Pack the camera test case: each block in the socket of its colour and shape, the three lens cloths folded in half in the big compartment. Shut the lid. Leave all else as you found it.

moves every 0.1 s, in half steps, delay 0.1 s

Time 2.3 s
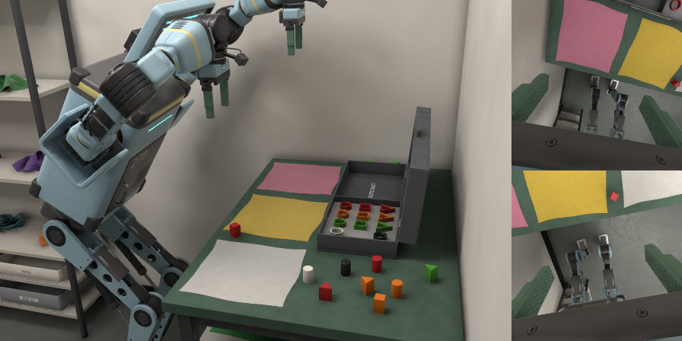C522 R471593594501600500476500403110e428563533 L527569666500600500475500403110e471551705

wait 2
R499502504503502500500
R498504511506502502500
R495504517510504504500
R494506524516508506500e498502496
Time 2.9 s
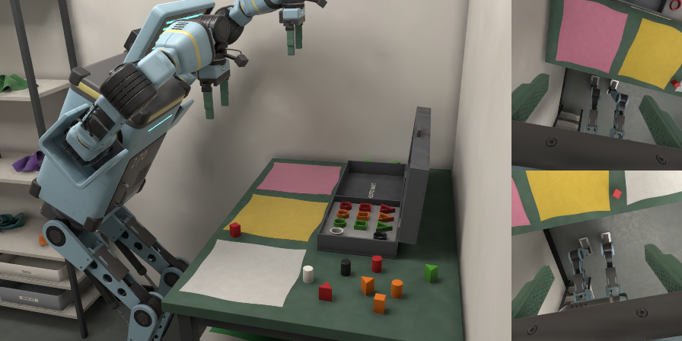C522 R470594596500600503474502403110e429563533 L527569666500600500475500403110e471551705

R491508532520510507500e495500496
R488506538523512510500e497504495
R487504545526516513500e500506494
R486502552531518516500e499508492
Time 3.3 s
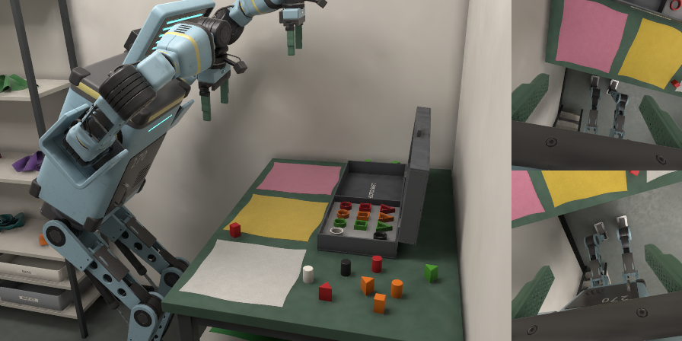C522 R468595604493597521464518409110e428564532 L527569666500600500475500403110e471551705

R484498555534522519500e498510490
R485492559537526522500e498512487
R485484562540530527500e498512487
R490476563542532531500e498512487
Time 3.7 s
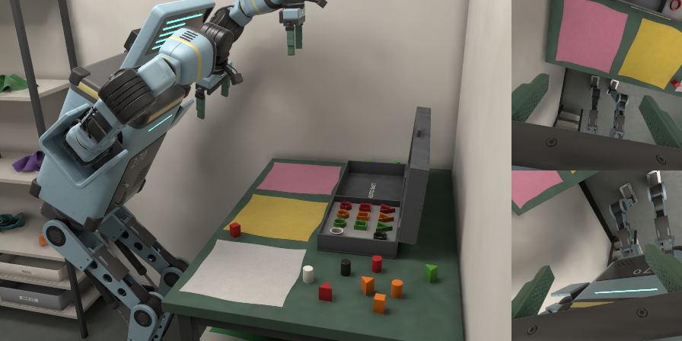C522 R465594617485586549443533425110e428566530 L527569666500600500475500403110e471550705

R493468563543536536500e498514487
R500460561545540542500e496514486
R509452556546544548500e496516486
R519446548546546554500e496516486
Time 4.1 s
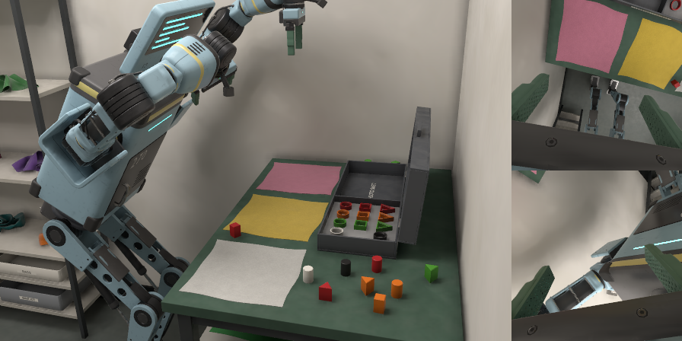C522 R464587629481563575418532452110e428568528 L527569666500600500475500403110e471550705

R532442539546548559500e496520483
R547442528545550564500e495516485
R558446516544552568500e495518485
R570454503544552574500e495518485
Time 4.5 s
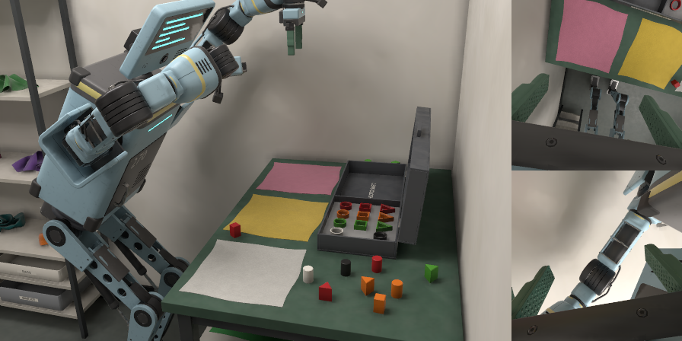C522 R472575637493527596400498493110e427571526 L527569666500600500475500403110e471551705

R583464488545554577500e495520485
R593480473542554580500e495520485
R598500461542552582500e493516486
R599520448542554585500
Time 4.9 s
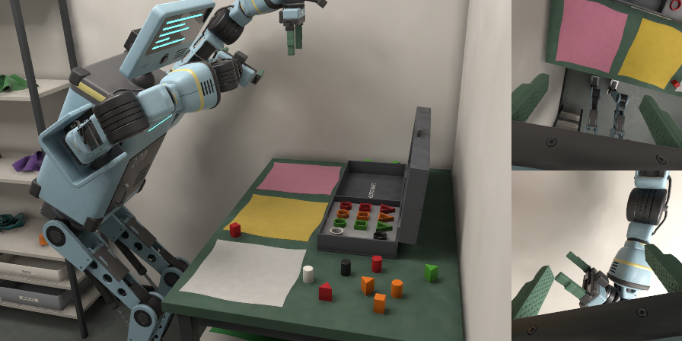C522 R494569632531498595429433522110e425576522 L527569666500600500475500403110e471551705

R594542439539554585500
R588560431538554584500
R575580427535554584500
R559596424534552583500
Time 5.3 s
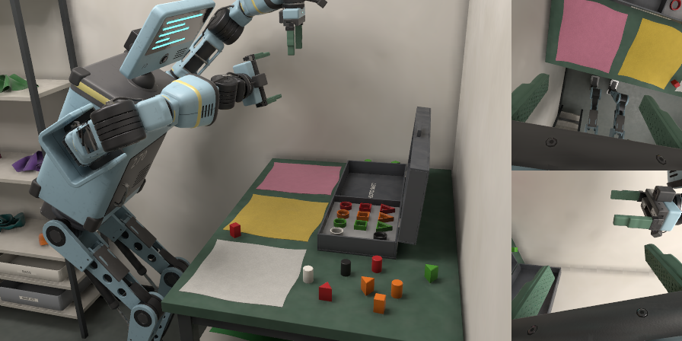C522 R511579620563503578485402516110e424579519 L527569666500600500475500403110e471551705

R540608421532552582500e491516486
R523618422528552580500e496522489
R504624426523550576500e497518492
R484624433520550574500
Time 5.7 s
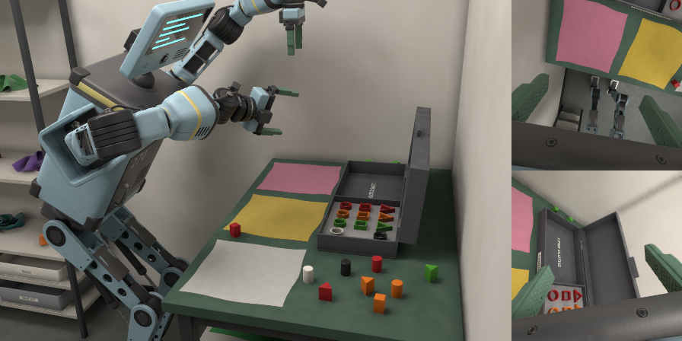C522 R518607600579537550551416482110e422583516 L527569665500600500475500403110e471551705

R469618438517548571500
R455612442514544569500
R444602448511542563500
R436592454507540559500
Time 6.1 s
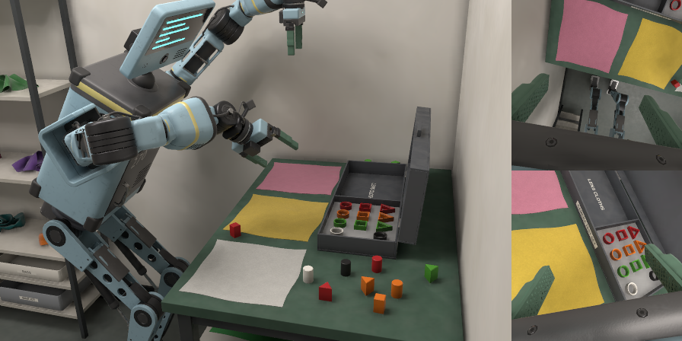C522 R509631587565570530574453451110e420586514 L527569666500600500475500403110e471551705

R432580462505536555500
R431568469502530549500
R433558473500528545500
R436546476500524540500
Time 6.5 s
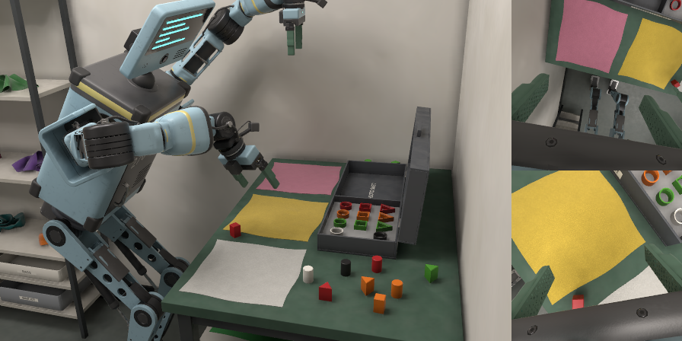C522 R496645581543588520572480434110e419587513 L527569666500600500475500403110e471551705

R442536481499520534500
R451528486499516528500
R460522488497514524500
R468516491498510517500
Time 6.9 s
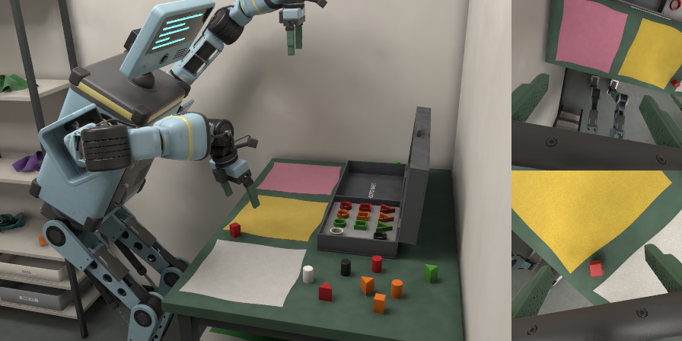C522 R483653576522597514563497423110e418588512 L527569666500600500475500403110e471551705

R478510494498506511500
R490504496499504507500
hold
R500500500
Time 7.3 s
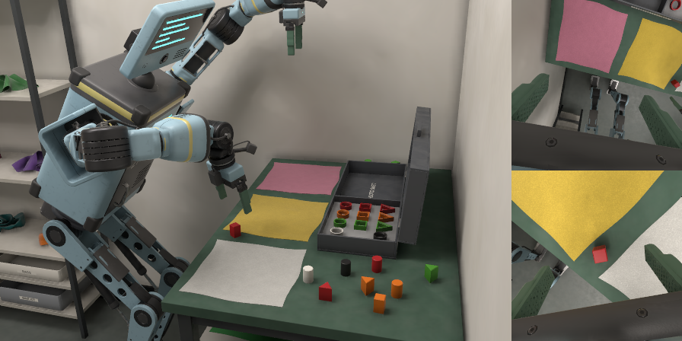C522 R480655575516598513561500420110e418589512 L527569666500600500475500403110e471551705

hold
hold
R500506500500500500491
R498512499500498500467
R500524497
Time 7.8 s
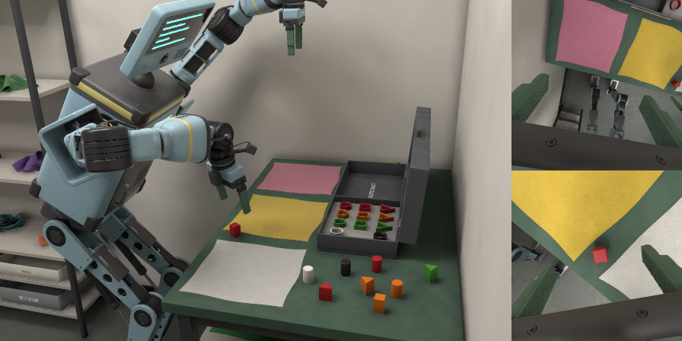C522 R480656575516598513561500421096e418589512 L527569666500600500475500403110e471551705

R498534496500500500464
R497540497500500500500
R497540497501498498484
R498538499
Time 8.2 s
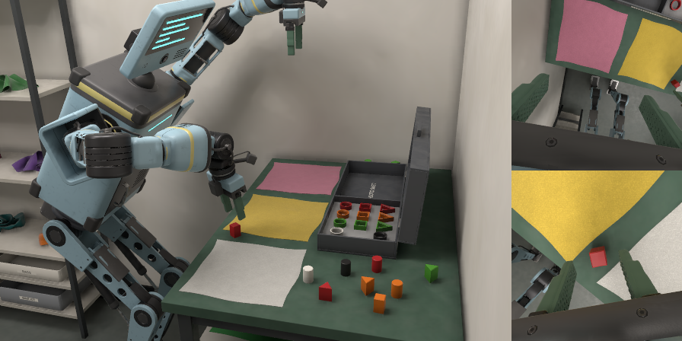C522 R479663575516598513562500421047e419592512 L527569666500600500475500403110e471551705

R498534499500500500500
R500530500
R500526500500500500497
R500522500
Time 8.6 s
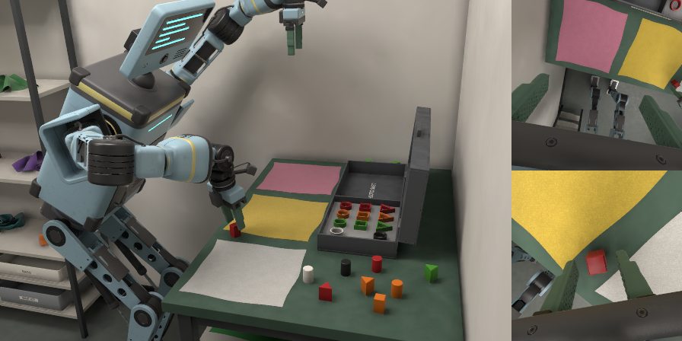C522 R479670575516598513562500421044e420596511 L527569666500600500475500403110e471551705

R500516500
hold
hold
hold
